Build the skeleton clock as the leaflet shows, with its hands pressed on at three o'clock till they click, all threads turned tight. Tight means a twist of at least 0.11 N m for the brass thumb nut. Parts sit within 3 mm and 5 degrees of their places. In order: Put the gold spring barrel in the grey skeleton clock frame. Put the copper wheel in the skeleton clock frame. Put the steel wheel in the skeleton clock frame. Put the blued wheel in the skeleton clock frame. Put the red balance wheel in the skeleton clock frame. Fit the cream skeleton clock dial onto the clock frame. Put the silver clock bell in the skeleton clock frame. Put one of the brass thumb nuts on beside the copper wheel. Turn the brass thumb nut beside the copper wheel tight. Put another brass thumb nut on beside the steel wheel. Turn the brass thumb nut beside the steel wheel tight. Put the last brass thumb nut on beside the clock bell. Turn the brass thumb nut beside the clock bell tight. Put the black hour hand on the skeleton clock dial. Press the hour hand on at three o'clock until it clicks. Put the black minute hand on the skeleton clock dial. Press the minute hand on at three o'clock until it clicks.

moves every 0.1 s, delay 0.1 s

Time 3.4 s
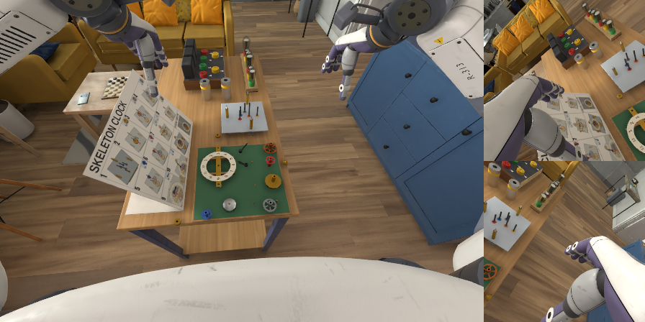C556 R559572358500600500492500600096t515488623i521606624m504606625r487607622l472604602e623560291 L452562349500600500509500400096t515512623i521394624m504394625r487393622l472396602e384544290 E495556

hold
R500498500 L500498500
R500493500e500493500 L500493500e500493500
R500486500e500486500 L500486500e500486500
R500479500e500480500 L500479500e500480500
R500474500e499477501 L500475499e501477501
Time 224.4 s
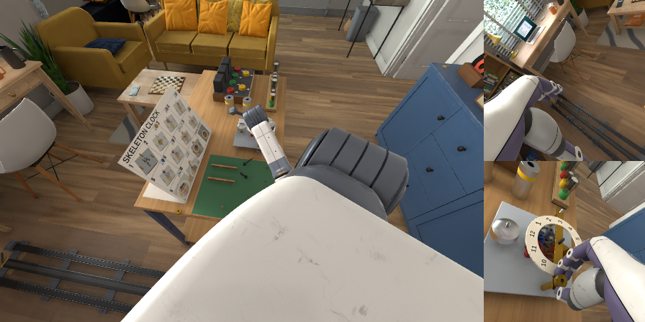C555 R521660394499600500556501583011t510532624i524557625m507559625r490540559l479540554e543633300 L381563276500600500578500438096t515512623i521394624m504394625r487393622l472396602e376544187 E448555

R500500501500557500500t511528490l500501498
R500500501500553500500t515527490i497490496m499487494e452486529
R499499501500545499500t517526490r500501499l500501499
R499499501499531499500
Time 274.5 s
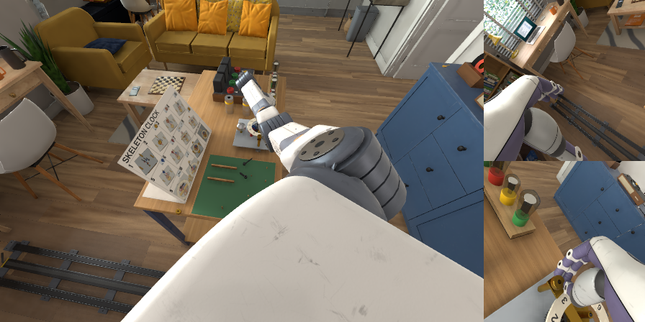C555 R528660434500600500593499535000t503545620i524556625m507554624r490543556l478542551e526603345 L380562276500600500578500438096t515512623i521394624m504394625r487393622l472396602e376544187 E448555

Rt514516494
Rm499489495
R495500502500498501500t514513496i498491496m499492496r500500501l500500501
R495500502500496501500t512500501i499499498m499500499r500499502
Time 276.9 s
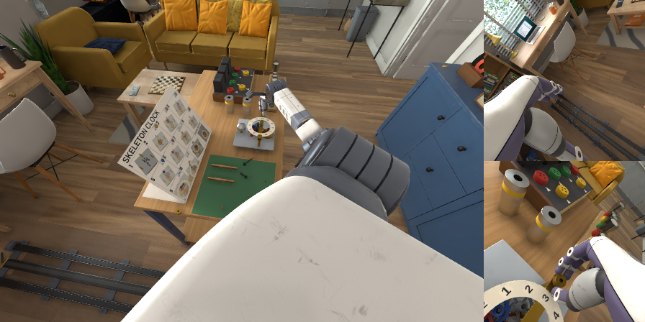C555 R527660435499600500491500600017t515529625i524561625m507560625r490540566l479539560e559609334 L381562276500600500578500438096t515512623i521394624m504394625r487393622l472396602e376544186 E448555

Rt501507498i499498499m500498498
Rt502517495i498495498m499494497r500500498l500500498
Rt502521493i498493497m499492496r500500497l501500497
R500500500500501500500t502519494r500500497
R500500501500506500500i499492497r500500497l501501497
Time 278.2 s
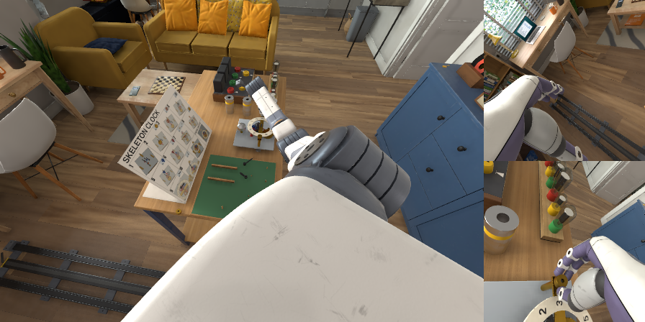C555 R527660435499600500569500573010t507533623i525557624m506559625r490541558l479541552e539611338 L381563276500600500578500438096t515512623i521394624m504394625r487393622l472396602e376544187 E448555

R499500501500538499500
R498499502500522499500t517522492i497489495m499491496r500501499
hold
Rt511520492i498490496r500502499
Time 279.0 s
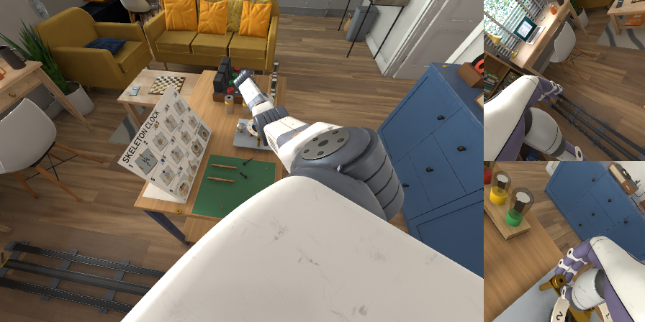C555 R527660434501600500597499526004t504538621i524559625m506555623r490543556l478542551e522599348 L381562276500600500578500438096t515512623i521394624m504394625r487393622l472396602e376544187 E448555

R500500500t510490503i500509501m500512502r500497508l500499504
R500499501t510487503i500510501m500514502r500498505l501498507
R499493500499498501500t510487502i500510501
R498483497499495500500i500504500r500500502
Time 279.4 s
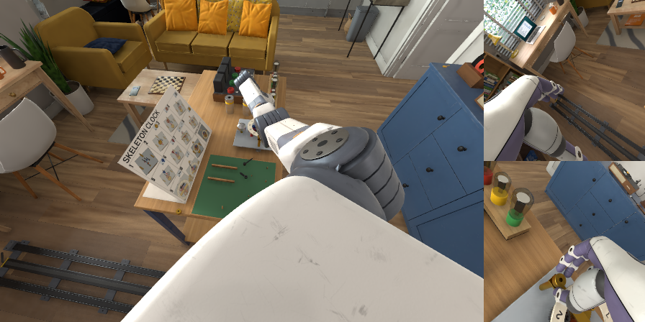C555 R528660434500600501597500526026t514527624i524568625m506568625r490540562l479540557e523600347 L381563276500600500578500438096t515512623i521394624m504394625r487393622l472396602e376544186 E448555

R494480490500490500500t501498500l500500502
R488485483500485500500t499501500r500500502
R484492477500481500500r500500502
R482495476500479500500t499501500e523525475
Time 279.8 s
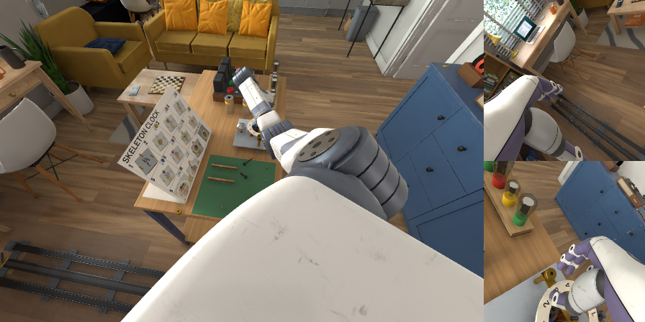C555 R524653430500600501591500541032t516523624i524570625m506570625r490540565l479540559e528607341 L381562276500600500578500438096t515512623i521394624m504394625r487393622l472396602e376544186 E448555

R482497476499479500500
R482497476499479500500
R482498476500480501500
R482498476500480501500
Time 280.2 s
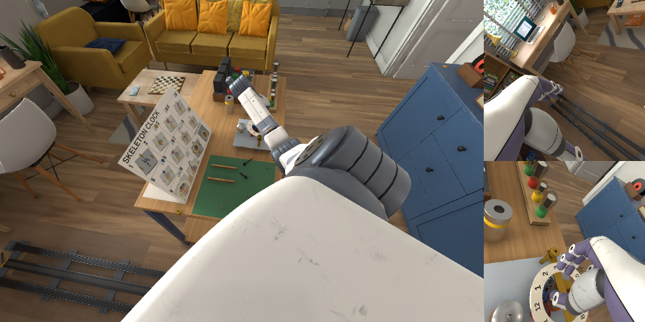C555 R517652419500600500575500566032t515524624i524570625m506570625r490540566l479540559e537617331 L381563276500600500578500438096t515512623i521394624m504394625r487393622l472396602e376544186 E448555

R482498476500480500500
R482498476500480500500
R482499477500480500500
R482500477499480500500
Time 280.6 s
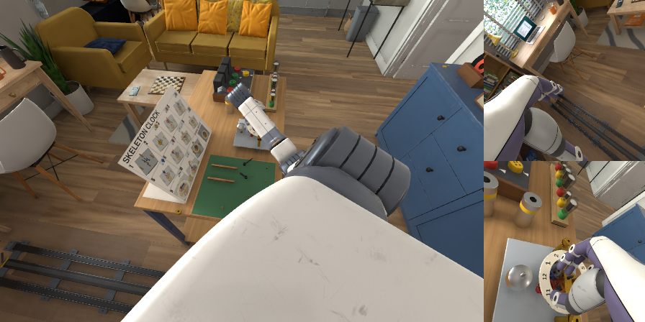C555 R510651410500600501554499584032t515524624i524570625m506570625r490540566l479540559e544622324 L381563276500600500578500438096t515512623i521394624m504394625r487393622l472396602e376544186 E448555

R482499477499480500500e519503489
R482499476500480500500
R482499476500480501500
R483500476499480501500
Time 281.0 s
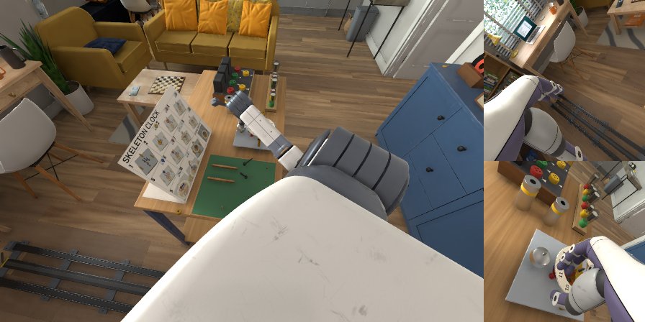C555 R502651400500600501528499596032t515524624i524570625m506570625r490540566l479540559e551623319 L381563276500600500578500438096t515512623i521394624m504394625r487393622l472396602e376544186 E448555

R483500477500480500500
R482499477500480500500
R482499476500479500500
R482499476500480500500
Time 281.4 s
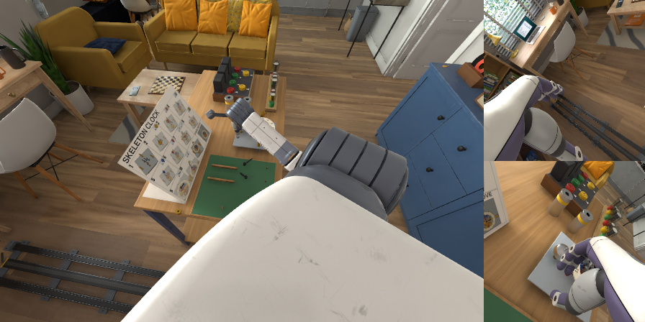C555 R495650390500600500500500600032t515524624i524570625m506570625r490540566l479540559e557623315 L381563276500600500578500438096t515512623i521394624m504394625r487393622l472396602e376544186 E448555

R482500476499480500500
R482501476499480500500
R482500477500480501500
R482500476500479501500
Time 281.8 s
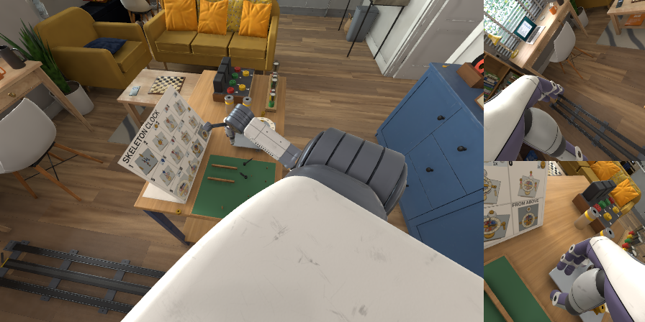C555 R488650381500600500472500596032t515524624i524570625m506570625r490540566l479540559e561622313 L381563276500600500578500438096t515512623i521394624m504394625r487393622l472396602e376544186 E448555

R482500476500479500500e512492504
R482500476500480500500
R482500476499480500500
R482501476499480500500
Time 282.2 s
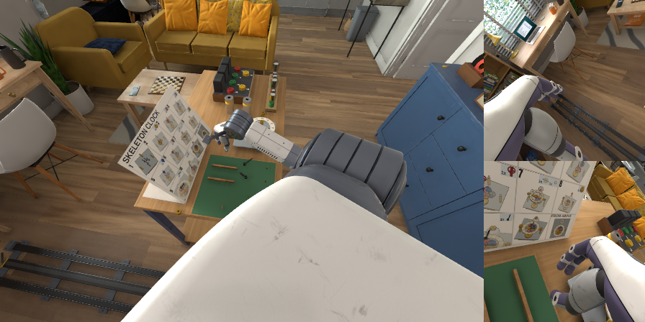C555 R480650371500600500446500584032t515524624i524570625m506570625r490540566l479540559e566620314 L381563276500600500578500438096t515512623i521394624m504394625r487393622l472396602e376544186 E448555

R482501477500480500500
R482501476500480501500
R482500476499480501500
R483501477499480500500
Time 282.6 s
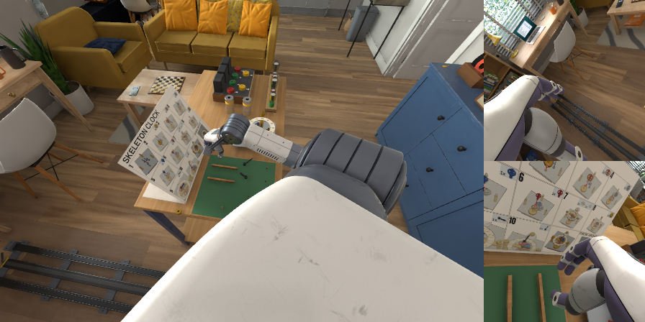C555 R473651361500600500424500565032t515524624i524570625m506570625r490540566l479540559e568618316 L381563276500600500578500438096t515512623i521394624m504394625r487393622l472396602e376544186 E448555

R482502477500480500500
R483502477500480500500
R482502476500480501500
R482502476500480500500
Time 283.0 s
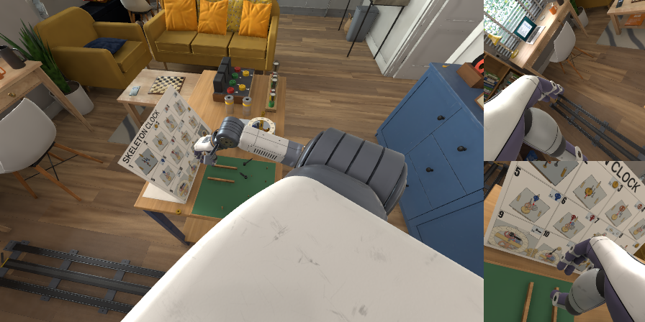C555 R466651352500600500409500541032t515524624i524570625m506570625r490540566l479540559e567615320 L381563276500600500578500438096t515512623i521394624m504394625r487393622l472396602e376544186 E448555

R482503476499480500500
R482503477499480500500
R482504477499480500500
R482505477500480501500
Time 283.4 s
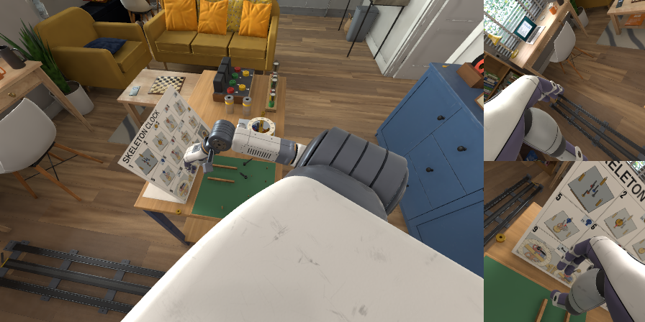C555 R458653342501600500401501514032t515524624i524570625m506570625r490540566l479540559e563614325 L381563276500600500578500438096t515512623i521394624m504394625r487393622l472396602e376544186 E448555

R482506476500480501500
R483506476500480500500
R487504483500485500500
R494502492500492500500
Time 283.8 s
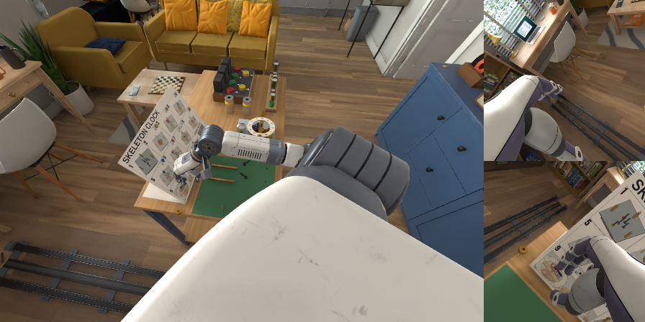C555 R451655332500600500401500486032t515524624i524570625m506570625r490540566l479540559e556615328 L381563276500600500578500438096t515512623i521394624m504394625r487393622l472396602e376544186 E448555

hold
hold
hold
R493503491500492500500
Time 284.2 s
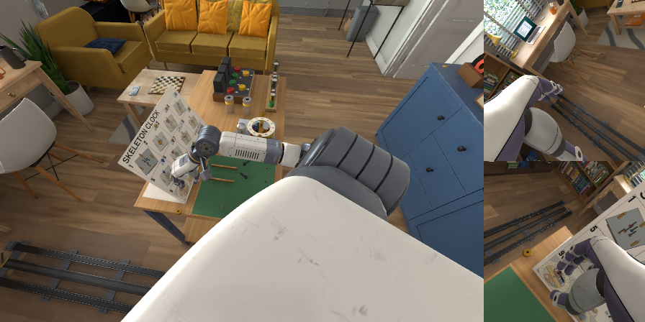C555 R451655331500600500402500482032t515524624i524570625m506570625r490540566l479540559e554615329 L381563276500600500578500438096t515512623i521394624m504394625r487393622l472396602e376544186 E448555

R486507482500484500500
R482509477500480500500
R483511478499480500500
R483513478499480500500
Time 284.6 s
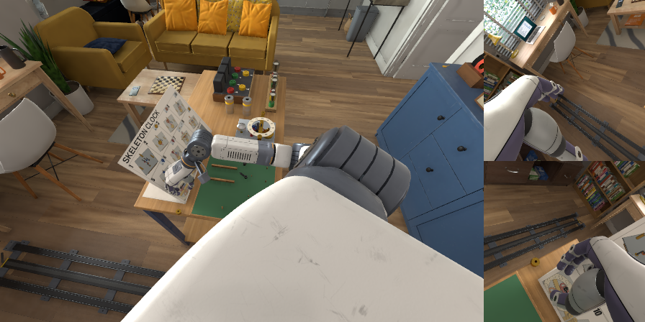C555 R445658324500600500407500462032t515524624i524570625m506570625r490540566l479540559e549616330 L381563276500600500578500438096t515512623i521394624m504394625r487393622l472396602e376544186 E448555

R485515480500480500500
R486518481500480500500
R488521484500480500500
R491524488500480500500
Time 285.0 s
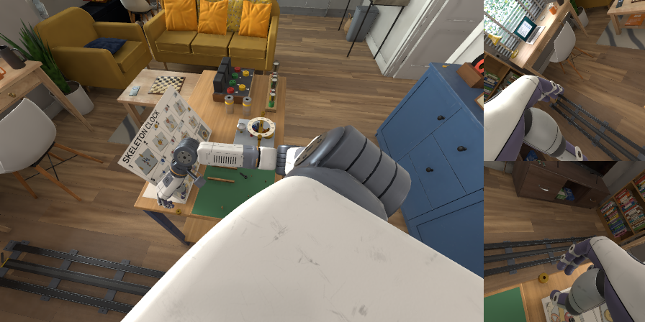C555 R439665316501600500422500438032t515524624i524570625m506570625r490540566l479540559e538618330 L381563276500600500578500438096t515512623i521394624m504394625r487393622l472396602e376544186 E448555

R494524493500482501500
R497515497500489501500
R500506499500495500500
hold
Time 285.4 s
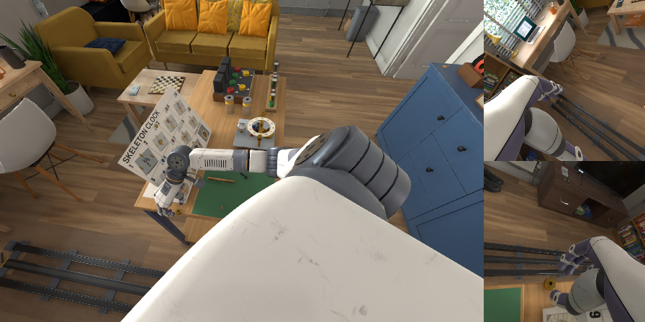C555 R437672314500600500436500423032t515524624i524570625m506570625r490540566l479540559e531619329 L381563276500600500578500438096t515512623i521394624m504394625r487393622l472396602e376544186 E448555

R500500500
hold
R500505500
R500513500
R500519499
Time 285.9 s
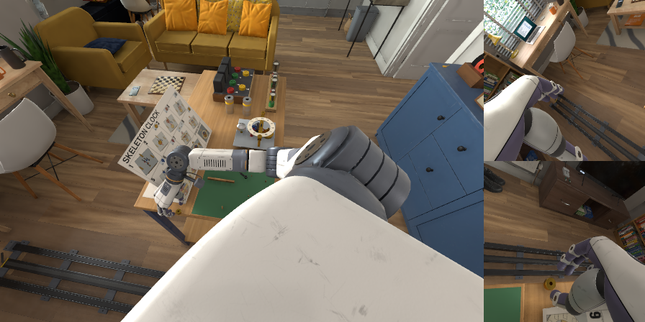C555 R437673314500600500437500422032t515524624i524570625m506570625r490540566l479540559e530619329 L381563276500600500578500438096t515512623i521394624m504394625r487393622l472396602e376544186 E448555

R500519499
R500515500
R500512500
R500507500
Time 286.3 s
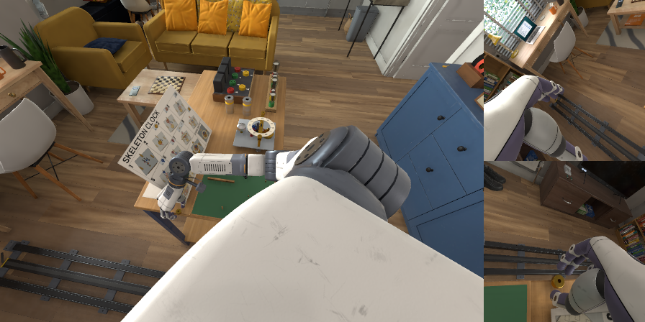C555 R437680314500600500437500422032t515524624i524570625m506570625r490540566l479540559e530621327 L381563276500600500578500438096t515512623i521394624m504394625r487393622l472396602e376544186 E448555

hold
R500501500
hold
R500500500
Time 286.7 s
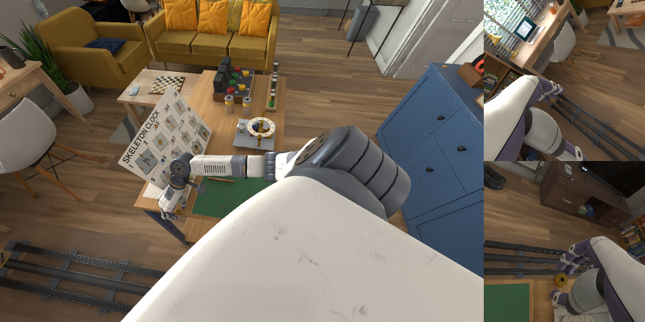C555 R437682313500600500437500422032t515524624i524570625m506570625r490540566l479540559e529621326 L381563276500600500578500438096t515512623i521394624m504394625r487393622l472396602e376544186 E448555

Rt500505500i500495500m500495500
hold
Rt500505500i500495500m500495500
Rt500505500i500495500m500495500
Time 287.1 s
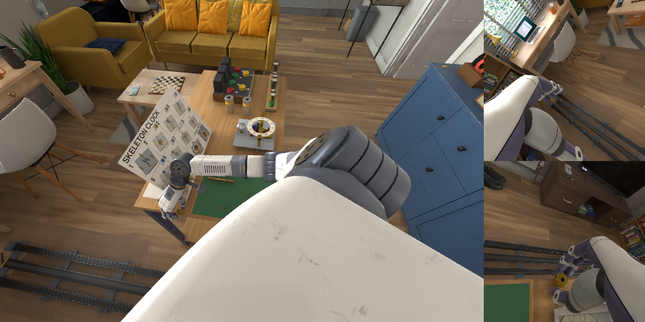C555 R437682313500600500437500422023t515528624i524566625m506566625r490540566l479540559e529621326 L381563276500600500578500438096t515512623i521394624m504394625r487393622l472396602e376544186 E448555

Ri500495500m500495500
Rt500504500i500495500m500495500
Rt499500500i500499500m500494500
Rt500505499i500499499m500498499
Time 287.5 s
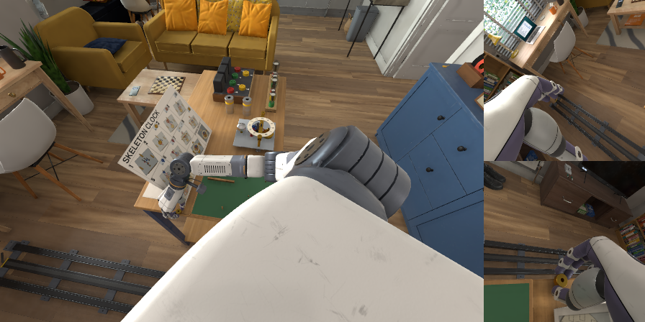C555 R437682313500600500437500423016t515530625i524561626m506561626r490540566l479540559e529621326 L381563276500600500578500438096t515512623i521394624m504394625r487393622l472396602e376544186 E448555

Rt501510497i499497499m500498498r500500498l500500498
Rt501512497i499496499m500498498r500500497
Rt501508497r500500497l501500497
R500499500t501508498i499495499m500495498r500500497
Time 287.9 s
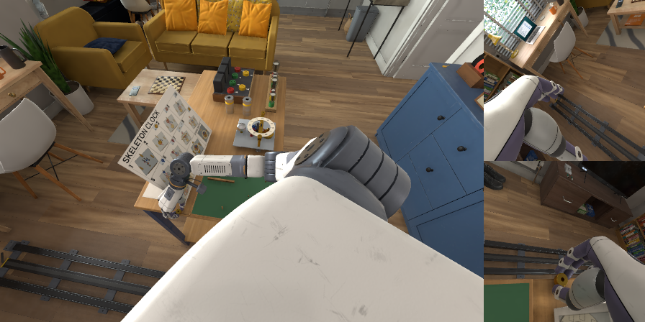C555 R437682314500600500437500423014t515532624i524561626m506561626r490540563l478540558e529621326 L381563276500600500578500438096t515512623i521394624m504394625r487393622l472396602e376544186 E448555

R500497500r500500497l501501498
R500494500r500500497l500500498
R500491500t501509498i499495498r500500497l500500498
R500488500l500500498
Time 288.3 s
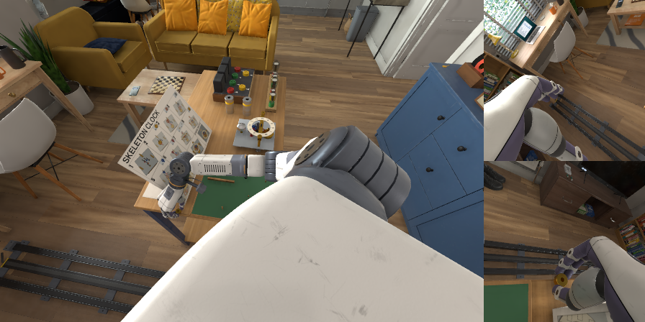C555 R437680313500600500437500423014t515532624i524561626m507561625r490540560l479540555e529621327 L381563276500600500578500438096t515512623i521394624m504394625r487393622l472396602e376544186 E448555

R500486500t501510497r500501497l500501498
R500484500l500501498
R500485500m499495498l500501498
R500490500t501510497r499501499
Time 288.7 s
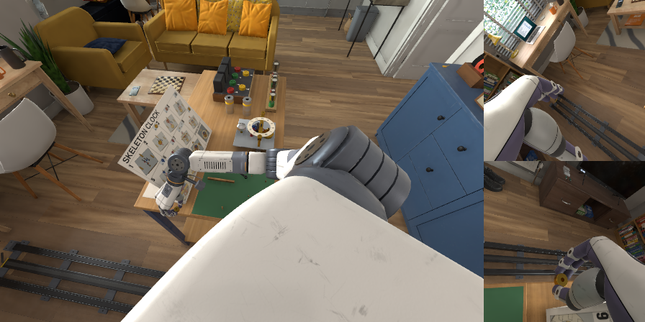C555 R437675313500600500437500423014t515532624i523561625m507561625r490541557l479541552e530620328 L381563276500600500578500438096t515512623i521394624m504394625r487393622l472396602e376544186 E448555

Ri499494498l500501499
Rr499502499
Rt501511497
hold
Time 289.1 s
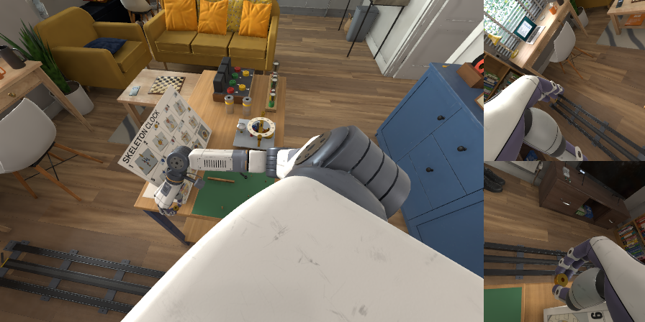C555 R437673314500600500437500423014t515532624i523561625m506561625r490543556l478542551e530619329 L381563276500600500578500438096t515512623i521394624m504394625r487393622l472396602e376544186 E448555

R502491503500502500500
R505476508500506500500
R511466519500509500500e518492510
R519465531500511500500
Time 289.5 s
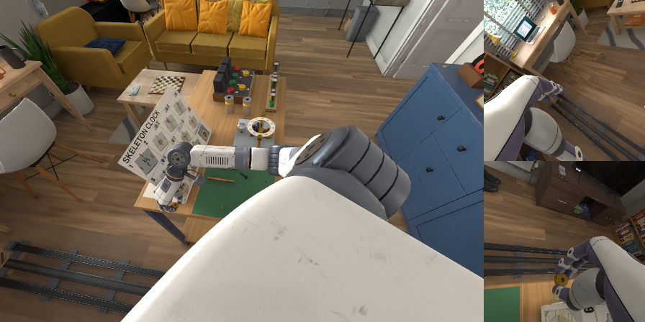C555 R439667316500600500433500426014t515532624i523561625m506561625r490543556l478542551e532618330 L381563276500600500578500438096t515512623i521394624m504394625r487393622l472396602e376544186 E448555

R525471540500512500500
R528478546500512500500
R529485548499512500500
R530489550499512500500
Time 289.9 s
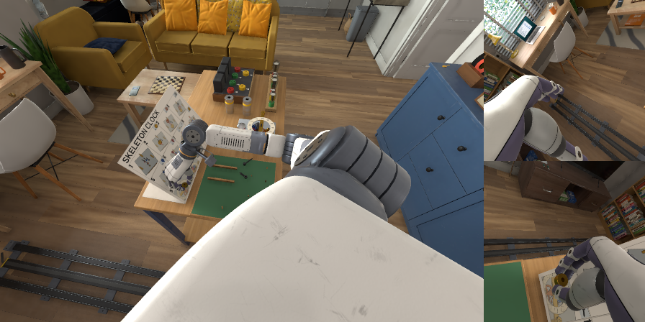C555 R448656332500600500422500438014t515532624i523561625m506561625r490543556l478542551e544612335 L381562276500600500578500438096t515512623i521394624m504394625r487393622l472396602e376544186 E448555

R530492551500512500500
R530494550500512499500
R530496550500512499500
R531498551500512500500
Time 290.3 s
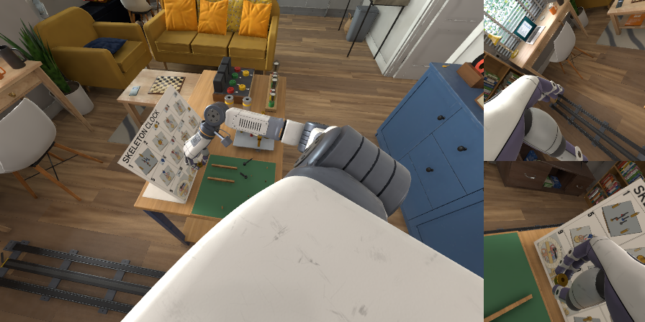C555 R461652353500600499412500452014t515532624i523561625m506561625r490543556l478542551e555604339 L381562276500600500578500438096t515512623i521394624m504394625r487393622l472396602e376544186 E448555

R531500551500512500500
R530500550501512500500
R530500550501512499500
R530500551500512499500
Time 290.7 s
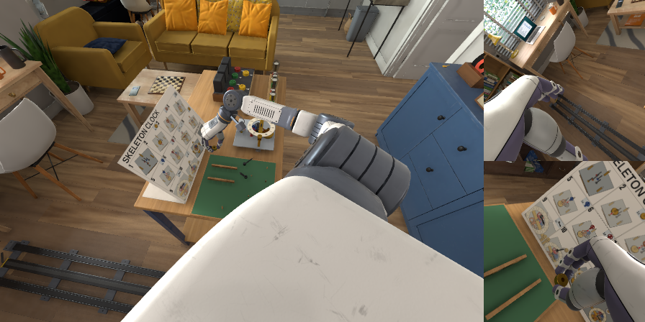C555 R473652373500600500405500468014t515532624i523561625m506561625r490543556l478542551e562599340 L381562276500600500578500438096t515512623i521394624m504394625r487393622l472396602e376544186 E448555

R530501551500512500500
R530501551500512500500
R530502550501512500500
R530502550501512500500
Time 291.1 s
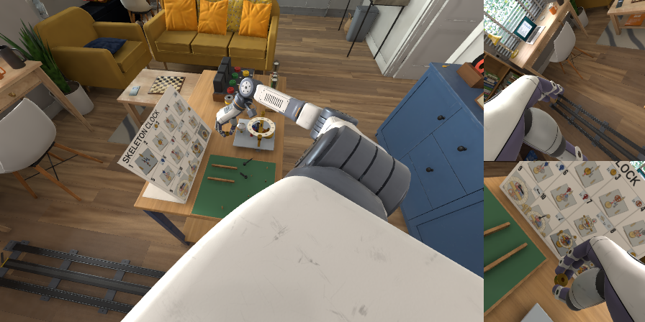C555 R485652394500600499401500484014t515532624i523561625m506561625r490543556l478542551e564596342 L381562276500600500578500438096t515512623i521394624m504394625r487393622l472396602e376544186 E448555

R529503548500511500500
R526503544500510499500
R520506534500508499500
R513508523501506499500
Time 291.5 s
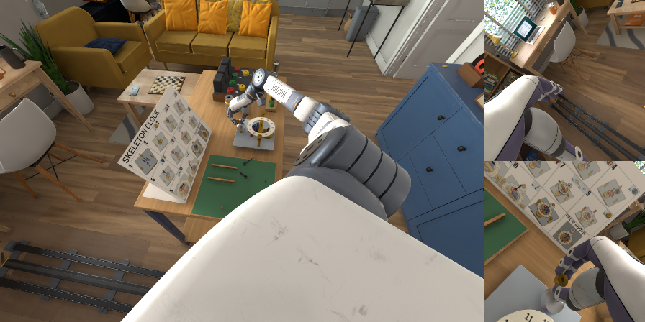C555 R497654413500600499400500500014t515532624i523561625m506561625r490543556l478542551e558594345 L381562276500600500578500438096t515512623i521394624m504394625r487393622l472396602e376544186 E448555

R507508512
R503504505501501500500
hold
hold
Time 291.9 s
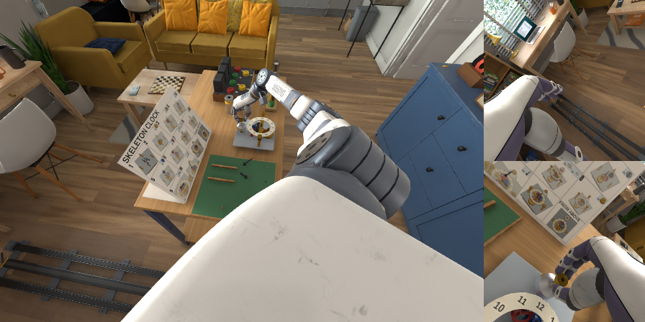C555 R500656417500600499400500504014t515532624i523561625m506561625r490543556l478542551e554594347 L381562276500600500578500438096t515512623i521394624m504394625r487393622l472396602e376544186 E448555

hold
R500502500
R500505500
R500506499
R500505500
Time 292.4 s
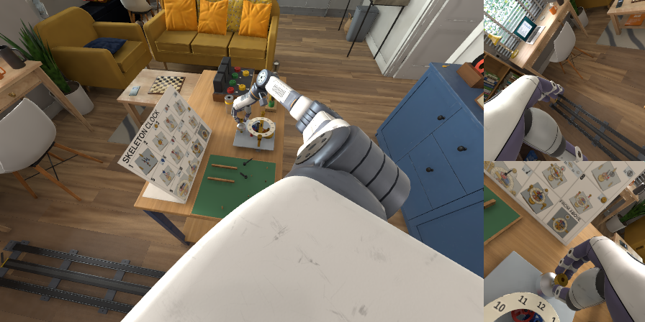C555 R500657417500600499400500504014t515532624i523561625m506561625r490543556l478542551e554595347 L381562276500600500578500438096t515512623i521394624m504394625r487393622l472396602e376544186 E448555

R500505500
R500505500
R500504500
hold
